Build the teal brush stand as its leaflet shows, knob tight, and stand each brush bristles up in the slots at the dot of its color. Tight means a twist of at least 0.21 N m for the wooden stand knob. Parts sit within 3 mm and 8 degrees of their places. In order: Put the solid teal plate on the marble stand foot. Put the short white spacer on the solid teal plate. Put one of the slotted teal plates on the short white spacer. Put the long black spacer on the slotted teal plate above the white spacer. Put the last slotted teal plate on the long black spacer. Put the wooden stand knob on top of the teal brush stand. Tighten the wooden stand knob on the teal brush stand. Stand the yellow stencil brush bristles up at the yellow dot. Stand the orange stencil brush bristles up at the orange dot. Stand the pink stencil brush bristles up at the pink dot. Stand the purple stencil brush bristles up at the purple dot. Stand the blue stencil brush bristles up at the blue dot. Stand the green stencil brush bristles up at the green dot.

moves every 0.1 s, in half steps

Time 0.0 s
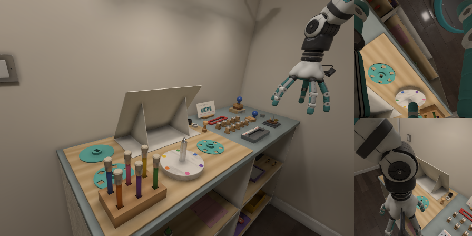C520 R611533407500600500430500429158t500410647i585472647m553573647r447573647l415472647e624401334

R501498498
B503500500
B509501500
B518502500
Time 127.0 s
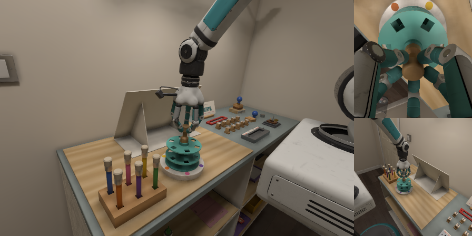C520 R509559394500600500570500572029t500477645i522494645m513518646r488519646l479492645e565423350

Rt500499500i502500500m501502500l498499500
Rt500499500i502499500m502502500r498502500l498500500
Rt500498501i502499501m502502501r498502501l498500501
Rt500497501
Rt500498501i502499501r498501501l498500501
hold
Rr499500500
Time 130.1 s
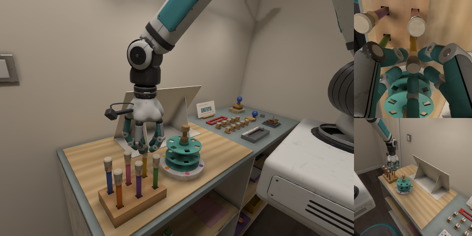C520 R477564366500600500515500599033t500475646i523492647m514520647r485520647l477492646e547430344

hold
R504500499
hold
hold
Rt500503500i497501500m498497500r502497500l503501500
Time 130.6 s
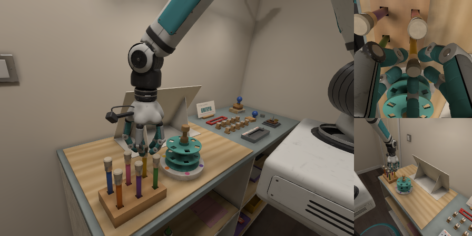C520 R477565366500600500514500599033t500475646i523492647m514520647r485520647l477492646e546430344

Rt500505500i495501500m497496500r503496500l504501500
Rm497496500r503496500
Rt500505500i495502500m497496500r503496500l504502500
Rt500505500i495502500m497495500r503496500l504502500
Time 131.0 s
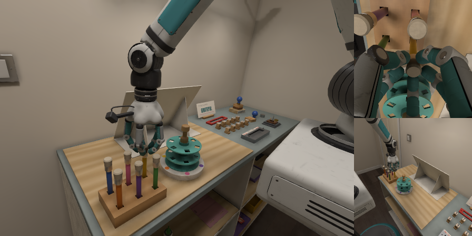C520 R477565366500600500514500599023t500481646i519494647m511516647r488516647l480493646e546430344

Rt500505500i495502500m497495500r503496500l504502500
Rt500505500i495502500m496495500r503495500l505501500
Rt500499500i499500500m499499499r501499500l505501500
Rt500503498i495501497m496495496r503496497l504501498
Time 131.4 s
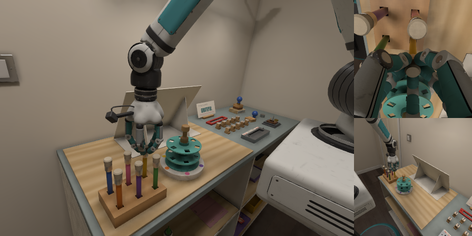C520 R477565366500600500514500599017t500483648i515495648m510513648r490514648l484495648e546430344

Rt500507496i491503495m494491494r506492494l508503495
Rt500511495i487504492m491488492r508489492l512504492
Rt500510495
Rt500509495
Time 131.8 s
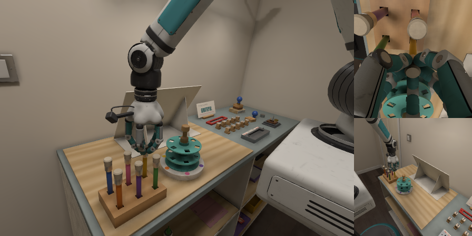C520 R477565366500600500514500599015t500485647i514495646m509512647r490513647l485495646e546430344

hold
Rr508490493
hold
hold
R502480500
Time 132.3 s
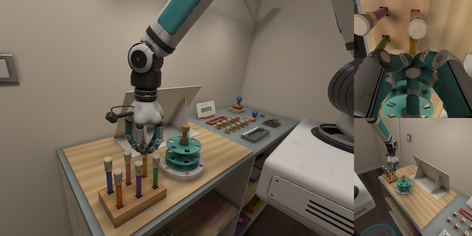C520 R477565366500600500514500599015t500485646i514495646m509512647r491513647l485495646e546430344

R504458499
R504436501
R505424503
R509426512500488500500
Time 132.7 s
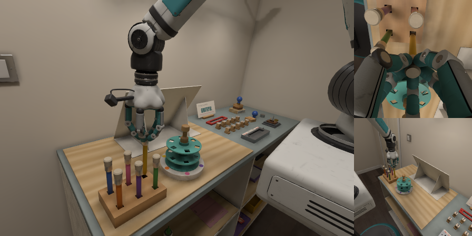C520 R478553366499600500514500599015t500485646i514495646m509512647r491513647l485495646e554426342

R518436524500476498500
R526452539500468498500
R533464549500464500500
R536472555500464500500
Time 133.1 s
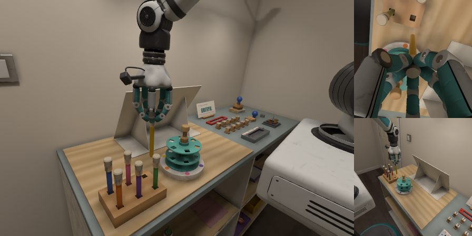C520 R482542374499600500491500600015t500485646i514495646m509512647r491513647l485495646e562423342

R536476555500464500500
R536476555500462500500
R536476555502462500500i489504494m493488493l511505494
R536476555502462500500
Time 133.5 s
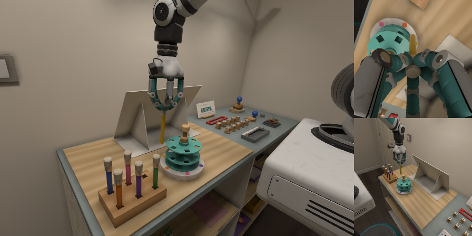C520 R490537387499600500463500593015t500485646i514495646m509512647r491513647l485495646e567422343

R536478553500464500500
R533488547500468500500
R527502541502472500500
R517516525502484500500
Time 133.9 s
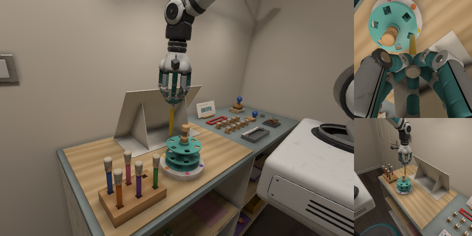C520 R496535397499600500441500580015t500485646i514495646m509512647r491513647l485495646e569422345

R508524508
R504516501
R504504499500500500500
hold
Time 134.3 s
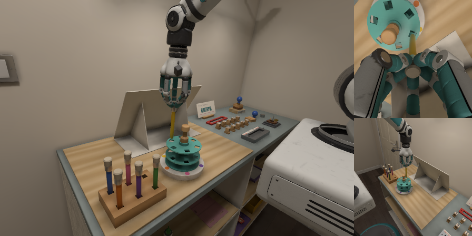C520 R497538398499600500439500579015t500485646i514495646m509512647r491513647l485495646e567422347

hold
R502506500
R500516498501500498500
R501518498
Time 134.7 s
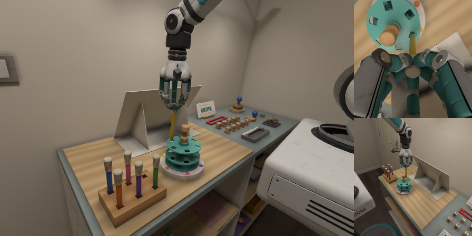C520 R497541398501600500439500579015t500485646i514495646m509512647r491513647l485495646e566423347

R502518500
R504528499
R504538499
R504540499
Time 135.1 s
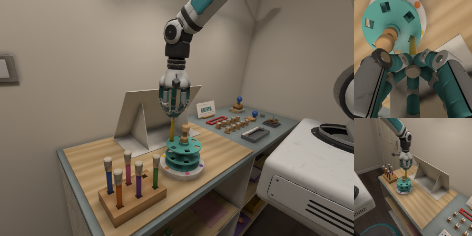C520 R497548398501600500439500579015t500485646i514495646m509512647r491513647l485495646e563424349

R504540499
R504540499500498502500l511503493
R504538499
R504528499
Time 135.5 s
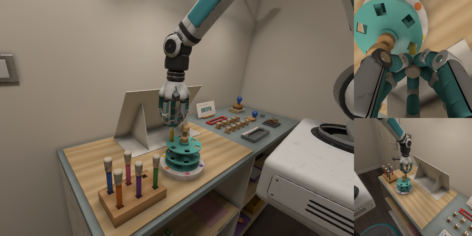C520 R497557398500600500438500579015t500485646i514495646m509512647r491513646l485495646e559426353

R504518499
R502508500
R502500501
hold
hold
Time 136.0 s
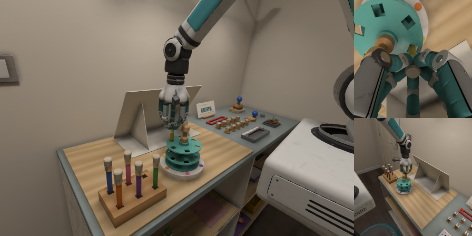C520 R497559398500600500438500579015t500484646i515495647m509512647r491513647l484495646e558427353

Rt500506497i491503496m494491495r505492496l508503496
Rt500502499i497501499m498497499r502497499l503501499
Rt500499500i501500500m500501500r500501500l499500500
hold
Rm501500499r500501499
Rt500499499i501500499m501500499r499501499l499500499
Rt500497500i503499500m502502500r498502500l497499500
Rt500494500i506498500m504506500r497504500l494498500
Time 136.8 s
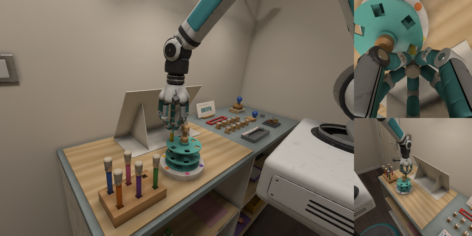C520 R497559398500600500438500579022t500481646i518494647m511515647r489516647l482494646e558427353

Rt500496500i505498500m503505500
Ri503499500l497499501
Rm500501500r499501500l500500501
hold
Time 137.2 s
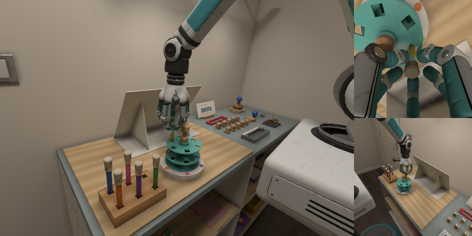C520 R497559398500600500438500579029t500478646i521493647m514519647r487518646l478493647e558427353

Rl501500500
hold
hold
R502480500t500498500i502499500m501501500r499501500l498499500
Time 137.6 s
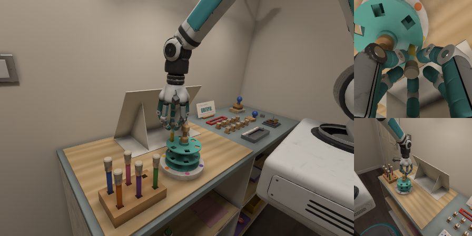C520 R497558398500600500438500579029t500478646i521493647m513519647r487518646l478493647e558427353

R501462498
R499452486
R491456471500502500500i501500500
R479474450
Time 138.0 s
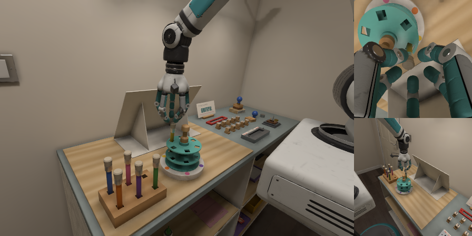C520 R495549393500600501439499579032t500476646i523492647m514519647r486519647l477492647e562424349

R470494429500502500500
R464506416
R461510411498502500500
R460510407498504500500
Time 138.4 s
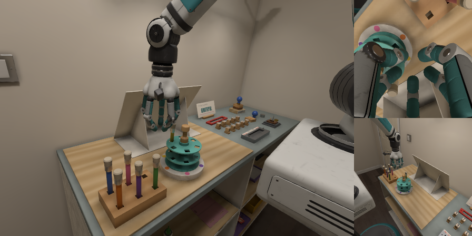C520 R486551374500600501440500580032t500476646i523493647m514520647r486519647l476492647e560424344

R462510406
R463510408498502500500
R461510409498504500500
R461510409
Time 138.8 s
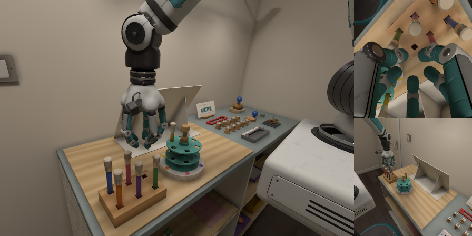C520 R477553353501600501442500582032t500476646i523493647m514520647r486519647l476492647e554425338

R461510409499502502500
R464508414499502502500
R468506423498502500500
R477504442498502500500
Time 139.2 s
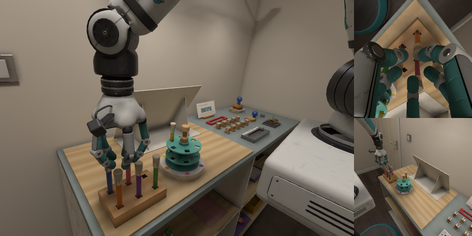C520 R468556335501600501444500583032t500476646i523493647m514520647r486519647l476492647e548428332

R486504462
R494500483
hold
hold
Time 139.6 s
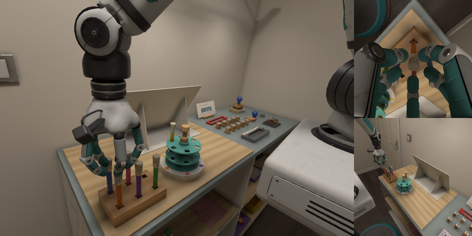C520 R467556332500600500444500583032t500476646i523493647m514520647r486519647l476492647e546429331

hold
R503508514
R504520526
R504530526
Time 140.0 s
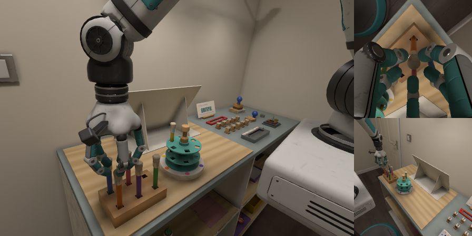C520 R467559335500600500444500583032t500476646i523493647m514520647r486519647l476492647e545430332

R504534516
R504530507
R503520503
hold
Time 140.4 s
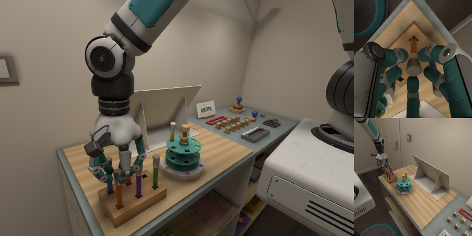C520 R467565337501600500444500583032t500476646i523493647m514520647r486519647l476492647e541432333

R504500499
hold
hold
Rt500501501i498500500m498498500r501499500l502501500
Rt500504500i495501500m497495500r503496500l505502500
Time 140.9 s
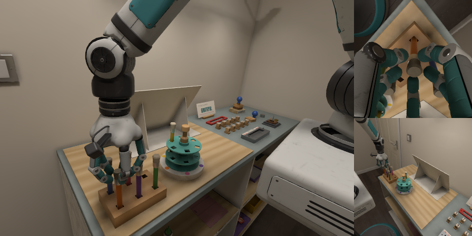C520 R467565337500600500444500583031t500476647i523493647m514519647r486519647l477493647e541432333

Rt500505500m497495500
Rt500505500i495502500m496495500r503496500l505502500
Rt500505500i495502500m496495500r503496500l506502500
Rt500505500i495502500m496495500r503496500l506502500
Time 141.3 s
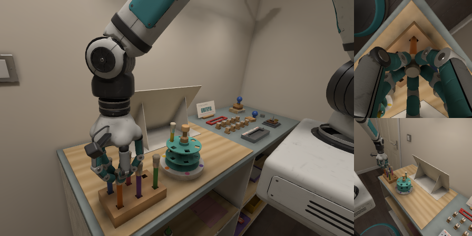C520 R467565337500600500444500583018t500483647i517494647m510513648r490514647l483495647e541432333

Rt500505500i495502500m496494499r503496500l506502499
Rt500501499i499501499m498497498r501499499l503501498
Rt500504497i494502496m495493495r504495496l507502496
Rt500507495i490503493m492489492r506491493l512503493
Rt500510495i487504493m491487491r508489493l514504492
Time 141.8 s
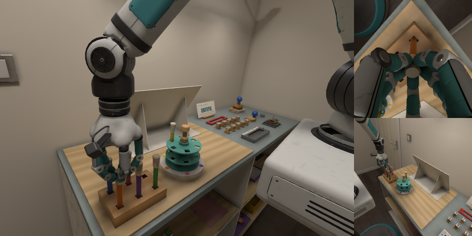C520 R467565337500600500444500583015t500484646i515495646m509512647r491513646l485495647e541432333

Ri488504494m491488492r507490494
Ri489504494l513505493
hold
hold
R502480500
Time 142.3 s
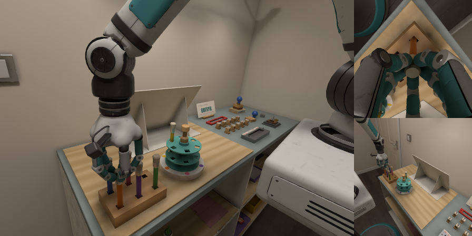C520 R467565337501600500444500583015t500484646i515495646m509512647r491513646l485495647e541432333

R502460500
R504442501
R504428501500502500500
R502412500500504500500
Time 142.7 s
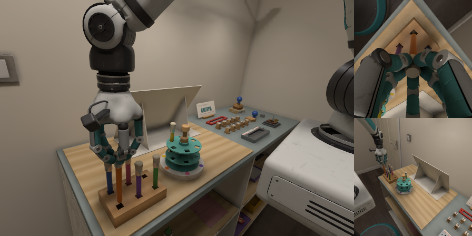C520 R467551337500600500445500583015t500484646i515495646m509512647r491513646l485495647e548428333

R502402501500504500500
R509402510500506500500
R517410520500508500500
R527428534500506500500
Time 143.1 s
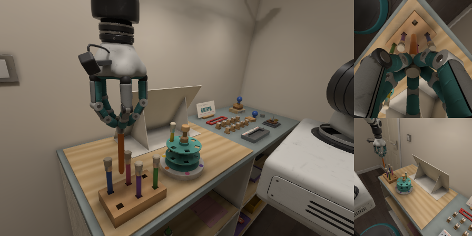C520 R469531340499600500449500586015t500484646i515495646m509512647r491513646l485495647e559423332

R535446549500506500500
R543468565501508498500
R553488578501508498500
R555502581500508500500
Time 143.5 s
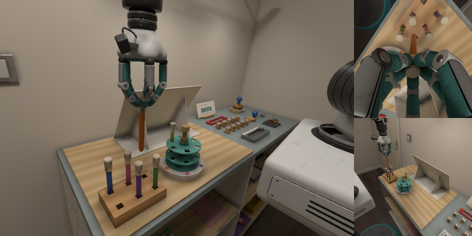C520 R479525355500600500453500589015t500484646i515495646m509512647r491513646l485495647e569420334

R558512582500508500500
R558516584502506500500
R558516582502506500500
R557514580502508500500
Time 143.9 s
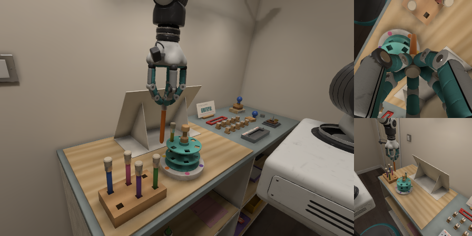C520 R491529374500600500458500591015t500484646i515495646m509512647r491513646l485495647e574419337

R554516577502508500500
R545522563500506500500
R532530544500504500500
R516532523502502500500
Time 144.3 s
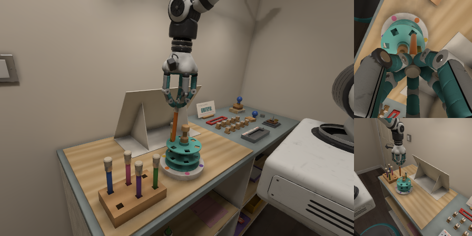C520 R500535386500600500462500593015t500484646i515495646m509512647r491513646l485495647e574420340

R508528508
R504516501
hold
hold
hold
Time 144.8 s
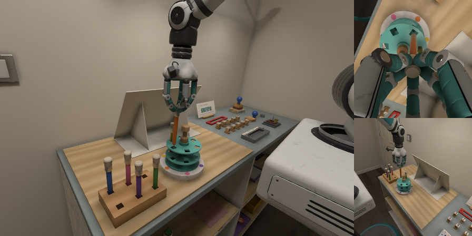C520 R500538386500600500462500593015t500484646i515495646m509512647r491513646l485495647e572420341

R500506498500502498500
R498514499
R500518500
R502520500500500498500
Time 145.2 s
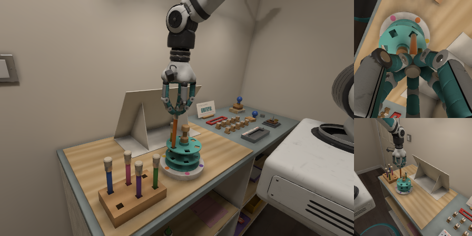C520 R499541386501600500463500593015t500484646i515495646m509512647r491513646l485495647e570421342

R504528499
R504536499
R504542501
R504542501
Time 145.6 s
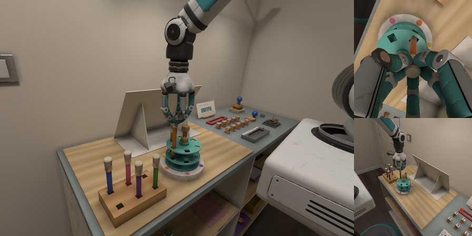C520 R499549386502600500463501593015t500484646i515495646m509512647r491513646l485495647e566422345

R504542499
R504538499i489502494l513504493
R504528499
R504518501
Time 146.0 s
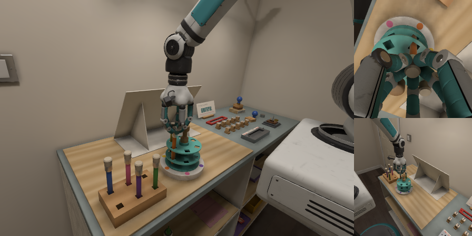C520 R499558386502600500463501593015t500484646i514495646m509512647r491513646l485495647e561424348

R504508501
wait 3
Rt500505497i494502497m495494496r503495497l507502496
Rt500499500i499500500m500499500r500499500l501500500
Ri501500500m500501500r500501500l499500500
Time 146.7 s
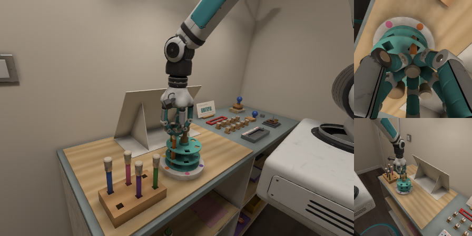C520 R499559386502600500463501593017t500483647i515495647m509512648r490513647l484495647e560425348

Rm500501500r500501500
Rt500500499i501500499m500501499r500501499l499500499
Rt500499500m501501500r499501500
Rt500495500i505498500m503504500r497504500l495498500
Rt500494500m504505499r497504500l495498500
Rt500496500l496499500
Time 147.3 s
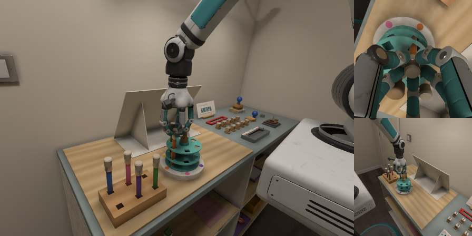C520 R499559386502600500463501593025t500478646i519493646m512516647r488517646l480494647e560425348

Rt500499500
Ri501500500
hold
hold
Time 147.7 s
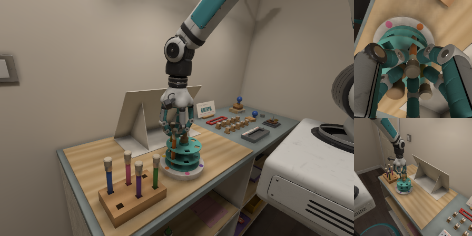C520 R499559386502600500463501593030t500477646i521493646m514519646r487518646l478493647e560425348

R502480500t500498500i502500500m501501500r499502500l499499500
R501462498
R496454493500496502500r499501500l499499500
R487456483500492500500
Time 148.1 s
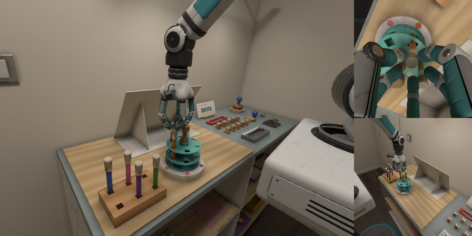C520 R498551385501600500461500592033t500476647i523493646m514520646r486520646l477492647e564423346

R471474466500486500500
R454496450500478500500
R443510438500474500500
R437514431499472502500
